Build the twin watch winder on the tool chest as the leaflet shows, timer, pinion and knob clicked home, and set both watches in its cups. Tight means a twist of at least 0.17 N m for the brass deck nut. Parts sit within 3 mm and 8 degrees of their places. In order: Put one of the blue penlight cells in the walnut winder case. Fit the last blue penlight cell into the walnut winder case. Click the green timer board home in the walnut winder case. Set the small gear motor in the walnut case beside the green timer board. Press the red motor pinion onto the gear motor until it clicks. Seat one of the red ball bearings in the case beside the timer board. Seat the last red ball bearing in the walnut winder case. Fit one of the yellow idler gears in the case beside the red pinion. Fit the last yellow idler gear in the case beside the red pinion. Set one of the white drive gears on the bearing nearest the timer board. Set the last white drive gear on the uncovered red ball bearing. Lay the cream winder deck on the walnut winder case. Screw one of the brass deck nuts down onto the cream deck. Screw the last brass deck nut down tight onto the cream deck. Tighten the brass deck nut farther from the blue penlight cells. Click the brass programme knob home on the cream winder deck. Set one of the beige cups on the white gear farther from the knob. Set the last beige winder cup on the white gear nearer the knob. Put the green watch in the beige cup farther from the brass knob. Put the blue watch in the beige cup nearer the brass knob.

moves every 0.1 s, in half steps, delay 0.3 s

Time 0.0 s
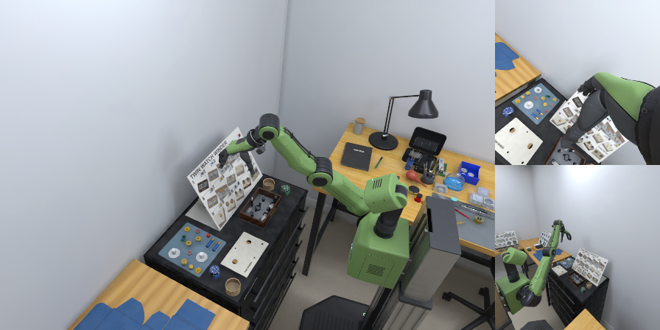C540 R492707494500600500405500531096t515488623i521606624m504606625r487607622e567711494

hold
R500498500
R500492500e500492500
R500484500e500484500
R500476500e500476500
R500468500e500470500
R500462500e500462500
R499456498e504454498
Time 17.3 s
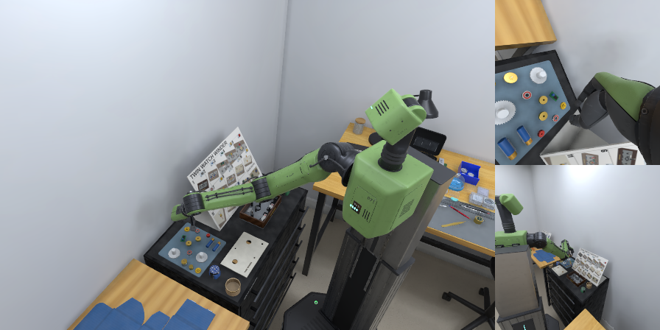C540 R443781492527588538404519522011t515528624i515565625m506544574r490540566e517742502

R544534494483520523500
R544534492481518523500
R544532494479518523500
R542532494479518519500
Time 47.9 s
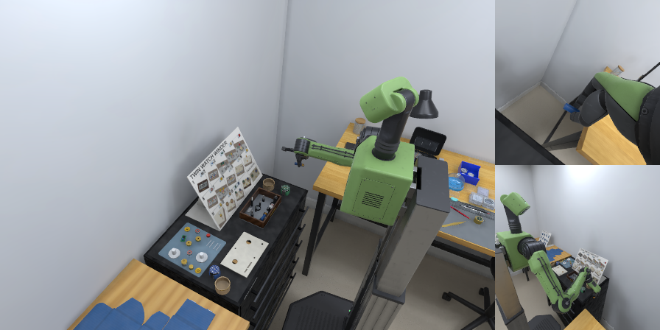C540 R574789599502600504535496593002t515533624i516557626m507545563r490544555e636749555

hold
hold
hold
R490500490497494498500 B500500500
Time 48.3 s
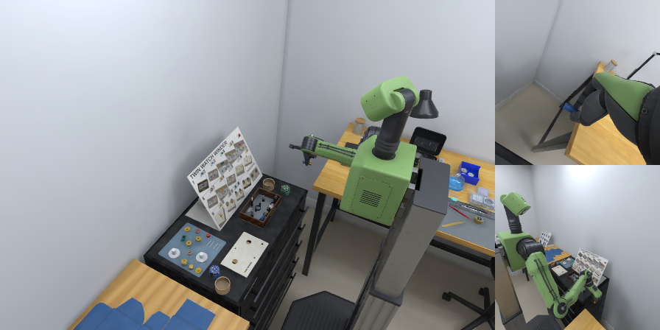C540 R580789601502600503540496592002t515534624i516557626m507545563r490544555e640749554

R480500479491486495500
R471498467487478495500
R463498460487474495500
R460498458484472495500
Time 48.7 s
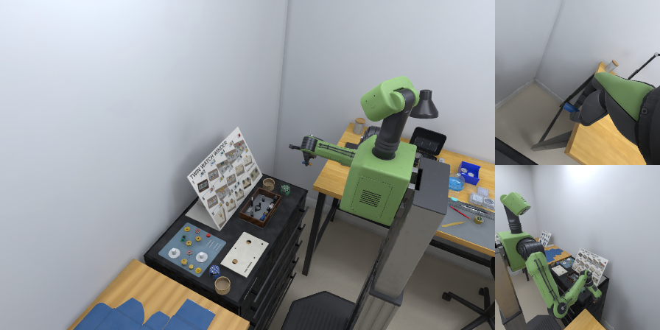C540 R579789599504600500535498594002t515534624i516557626m507545563r490544555e639750553

R458498457484472495500
R461500456484472495500
R461500456484472495500
R461500456484470495500
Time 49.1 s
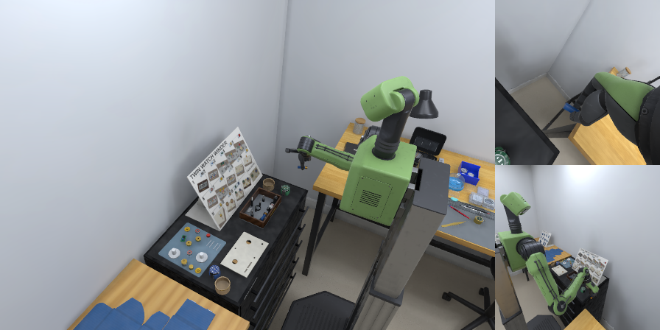C540 R571789590508599491516508598002t515534624i516557626m507545563r490544555e632754548

R461500456486470496500
R461500456486470496500
R461500456487470499500
R461500456487470499500
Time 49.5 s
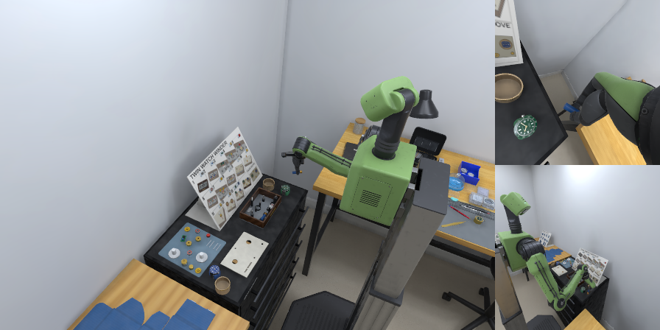C540 R563789581515597483495518598002t515534624i516557626m507545563r490544555e625758543

R461498456487470499500
R461498456487470499500
R462500457488470500500
R462500457488470500500
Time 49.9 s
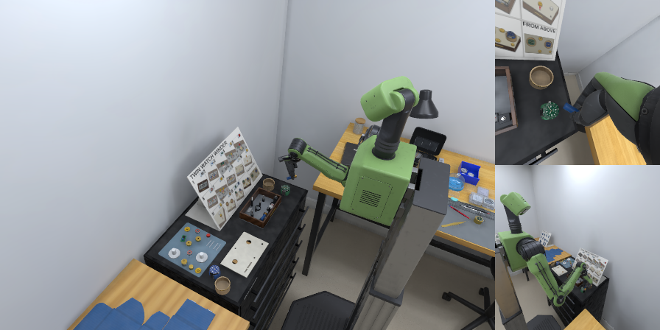C540 R555788571521595478474527593002t515534624i516557626m507545563r490544555e617761538

R462500457488468500500
R462500457488468500500
R462500457490470501500
R463500456490470501500
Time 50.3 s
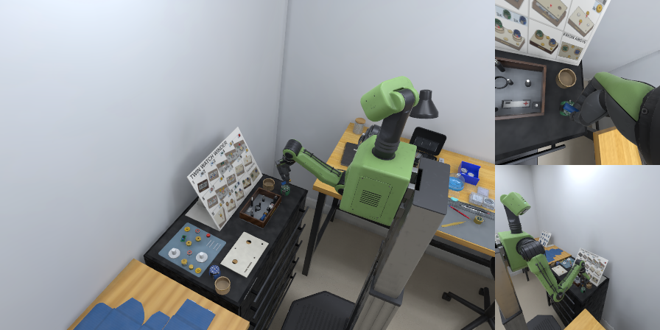C540 R548788564526593476457534583002t515534624i516557626m507545563r490544555e611763533

R463500456490470501500
R463502456490468501500
R463508456490468501500
R464516458490470501500
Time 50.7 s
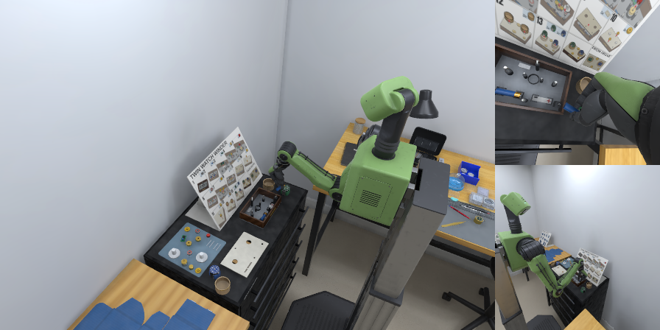C540 R539788553532592476437540566002t515534624i516557626m507545563r490544555e602764525

R467524460492472502500
R476534470495478501500
R486538480496488502500
R494526490
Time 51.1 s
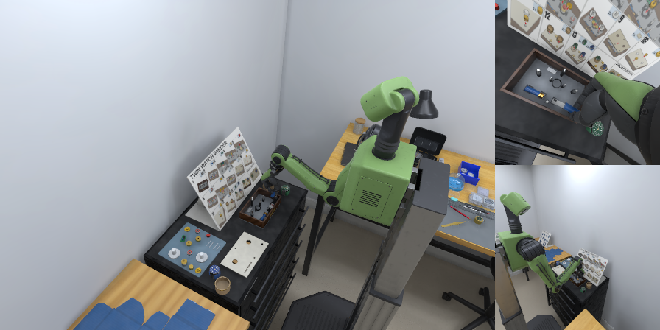C540 R533791546537590477425543550002t515534624i516557626m507545563r490544555e596764520

R499510497499498502500
hold
R500500500500500500500
R500502500
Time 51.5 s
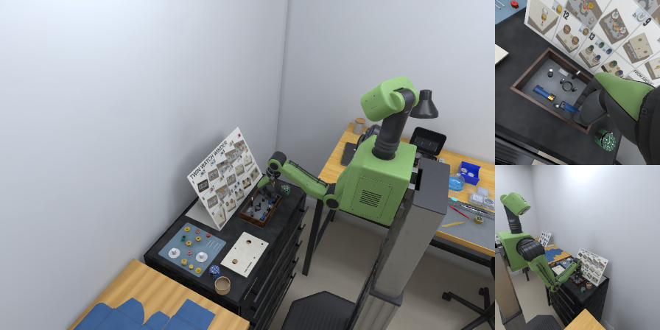C540 R530797542538590479420543542002t515534624i516557626m507545563r490544555e595764516

R499516502
R501530503500502500500
R501532503
R499528502
R499524502
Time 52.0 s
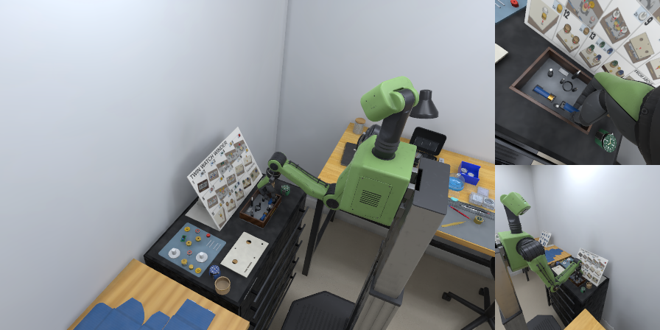C540 R530799543538590479421543543002t515534624i516557626m507545563r490544555e596764515

R500522500
R500514500
hold
hold
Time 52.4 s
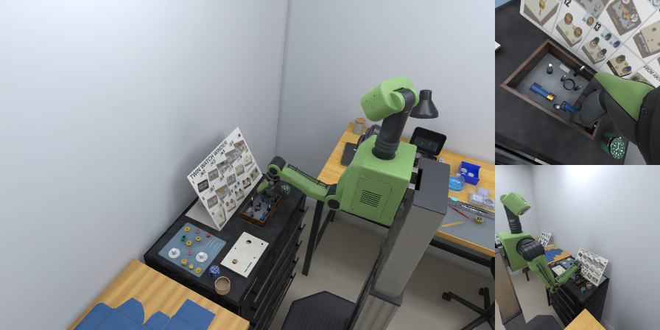C540 R530805543538590479421543543002t515534624i516557626m507545562r490544555e597765515

R498502499
hold
hold
R499500502500500500500
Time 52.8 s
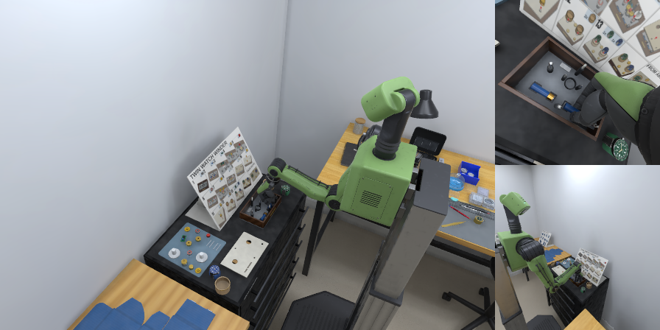C540 R530806543537590479420543543002t515534624i516557626m507544562r490544555e598765515

hold
hold
hold
Rt501508498i501493498
R498502499498502499500t500501500i500499500m500501500
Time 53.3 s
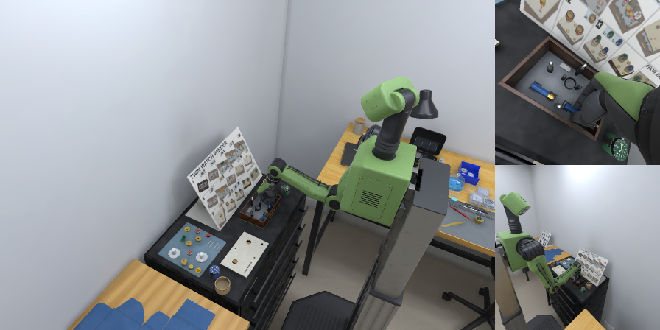C540 R530806543537591480420542543002t515534624i516557626m507544562r490544555e598765515

Rt500499500i500501500m501500500
Rt500497500i500502500m500499500
Rt500496500i500503500m500500501
Ri499504500
Rt500499500i499504500
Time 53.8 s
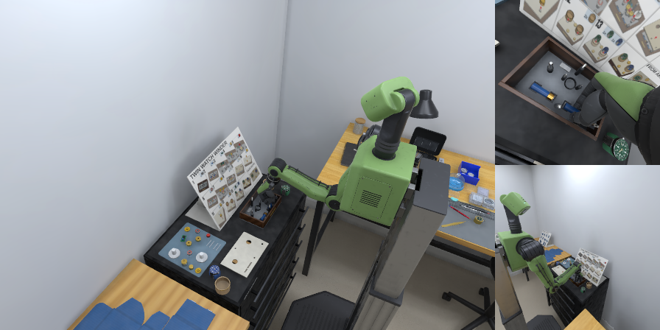C540 R530806543537591479420542543004t515532625i516558626m507545562r490544555e598765515

R497502498498500499500i499504500
Ri499504500
Ri499504500
Ri499504500
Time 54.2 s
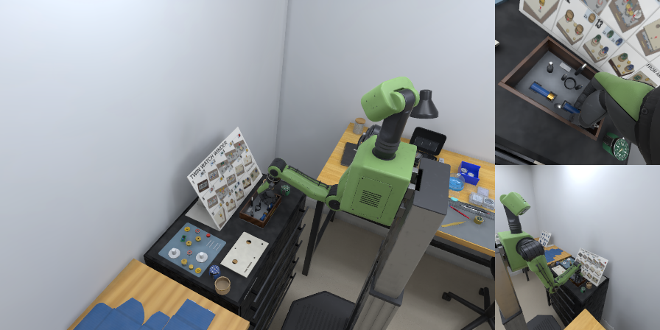C540 R530806543537590479421543543007t515530625i515560626m507544562r490544555e597765515

hold
Ri499504501
hold
R497496501t501499500m499501500
R497484501i499504501
R498478499t500501500
R501486498i500499500m500498504r500498504
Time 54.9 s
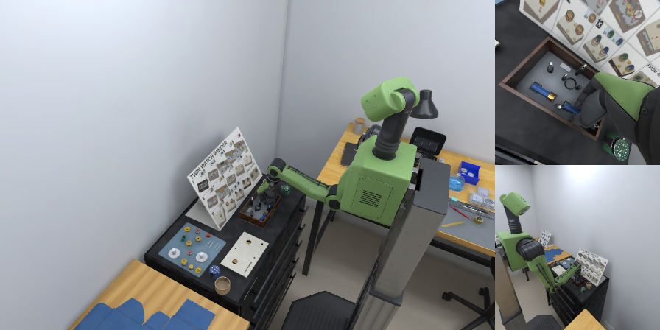C540 R530806543537590479421543543008t515530625i515562625m507544562r490544555e597765515

Ri500498499m500497506r500497506
Ri501497499m500499506r500498507
R500500500m500500504r500499506
Rt500506500i501494500m500501507r500499505
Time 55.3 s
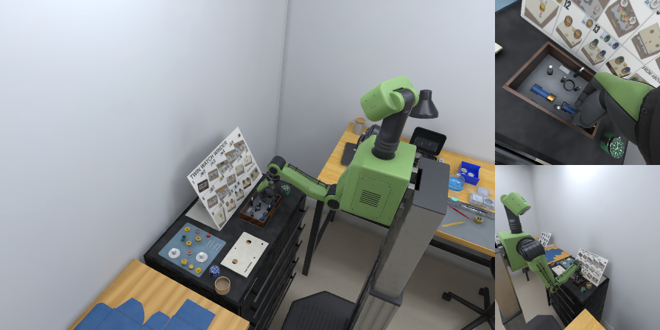C540 R530803543537590479421543543009t515531625i515565626m506544564r490542557e597765515

Ri500495500
Ri500495500
Rt499505500i500494500
Rt500505500
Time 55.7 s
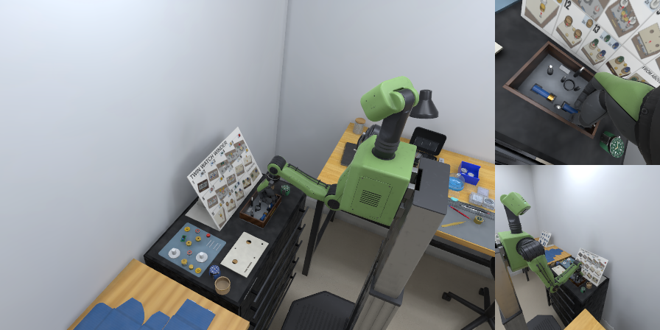C540 R530803543537590478421543543003t515533625i516561626m506543571r490540565e597765515

Rt500505500i501494500
R500502500502500504500t500503499
R500506500506500513500t500507497i501491497m500500499r500501499
R503508499510498522500t501512496i502487495m500500497r500500497
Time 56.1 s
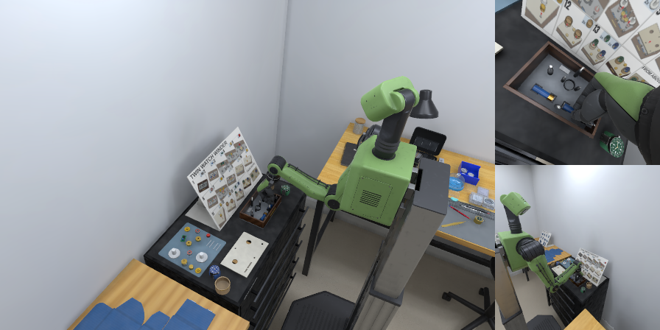C540 R530803543537590479421543543000t515539625i516555626m506543574r490540566e597765515

R505510499513498526500i502489496m500500497r500500497
R506510497511500525500t501505499i501495499m500500497r500500497
Rt501506498m500500497r500500497
R501506498502500504500t501508497i501492497r500501498
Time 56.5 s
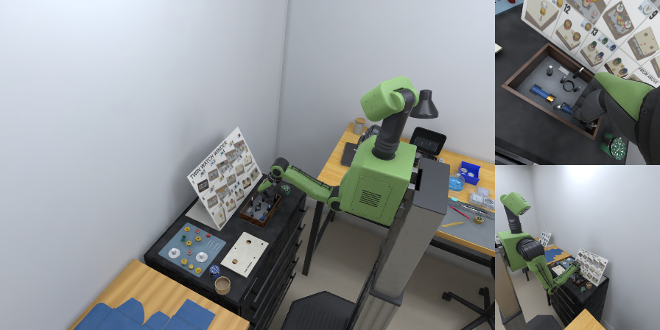C540 R530804543529594483417534544000t515541624i517551625m506543572r490540565e601766513

R500506500m500501498r500501498
hold
R501502498t501507498i501493498
R501490498t500501499i500499499m500500502r500500502
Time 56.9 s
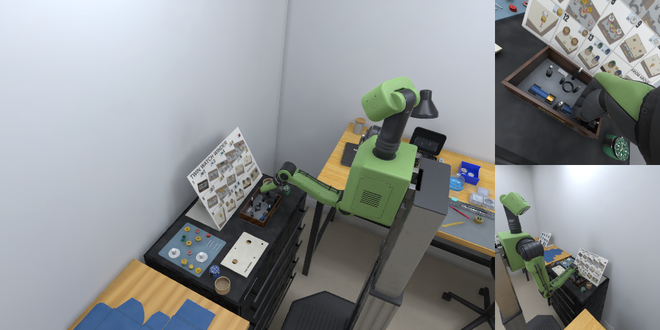C540 R530804543518598488414522546000t515541624i517552626m506543569r490540561e608767510

R500484500t500493500i499507500m500499505r500499505
R500488500t500490500i498513501m500500506r500499506
Ri498513501m500500505
Ri499506499
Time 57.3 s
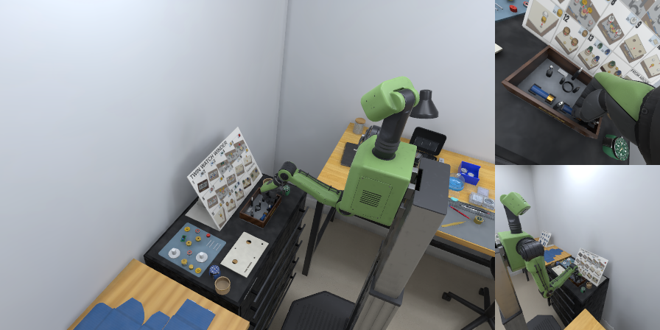C540 R530803543519598488414522546000t515540624i517551626m506544569r490541561e608767510

hold
hold
R498502499498500496500t500499500
R497508498494500490500t500498500
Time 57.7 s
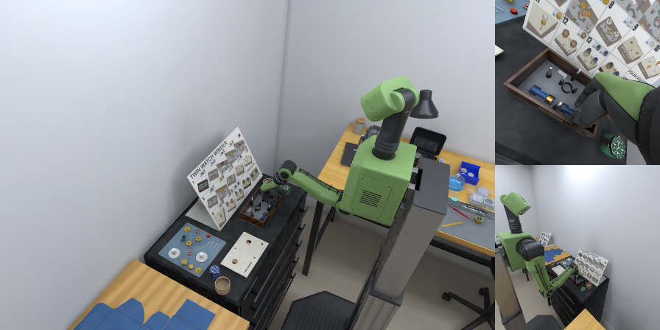C540 R531802543519598488414522546006t515532624i515563626m506544575r490540566e608767510

R497512498491500483500
R497514498490502481500
R498516499490502481500
R498516499490500481500
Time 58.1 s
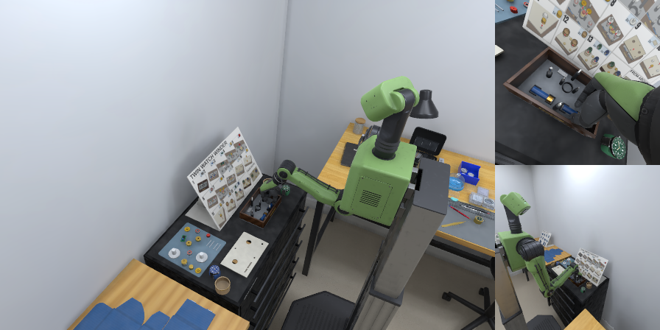C540 R530803542523596486415527545006t515532624i515562625m506544575r490540566e604767511

R499514502493500484500
hold
Rt500498501
Rt500503500i500498500m500501500
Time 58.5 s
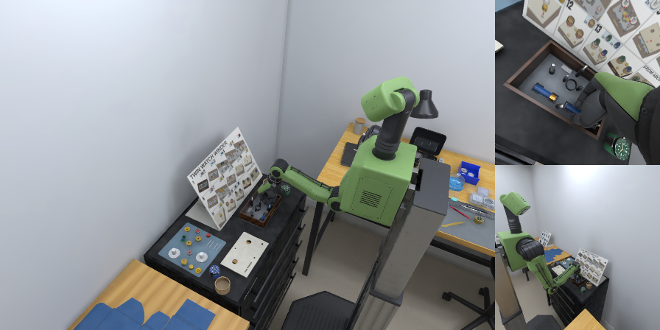C540 R530806542536591479420542543006t515532624i515562625m506543574r490540566e598765514

Rt501507498i501494498m500501498r500500497
Rt501511497i502490497m500500497
Rt501507498i501493498m500500497r500500497
Rt500502500i500497500m500500497r500500497
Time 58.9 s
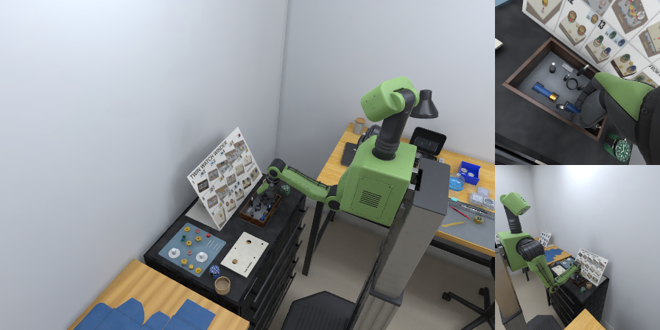C540 R530806542538590479420543542005t515532624i515561625m506543573r490540566e597765514

Rm500500497
Rr500501498
Rt500503499i501496499m500501498r500501498
Rt500504499
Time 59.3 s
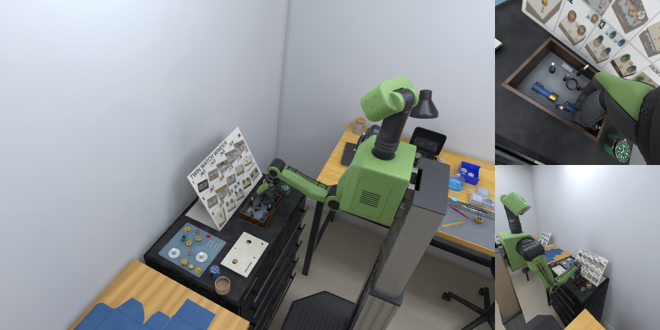C540 R530806542538590479421543542000t516536623i516558624m506543569r490540562e597765514

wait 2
R503502502i500496499
R504502505
R506504506
R506504506500502500500
hold
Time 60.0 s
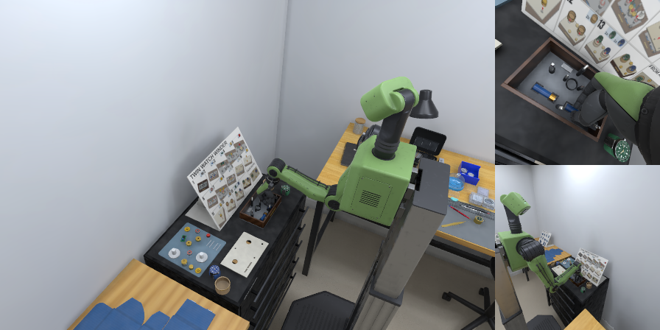C540 R530806542538590478421544543000t516537623i516558625m506544567r490541559e597765515

hold
hold
R501500503500500500500
hold
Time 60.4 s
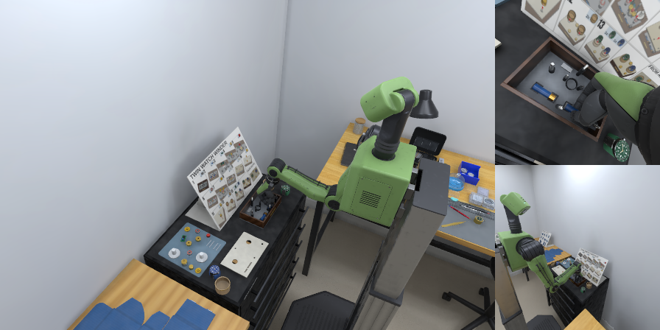C540 R530806542538590479421543543000t516537623i516558625m506544567r490541559e597765515

hold
Ri501495498
Rt500502500i501496499
R502502504t500501500i500499500
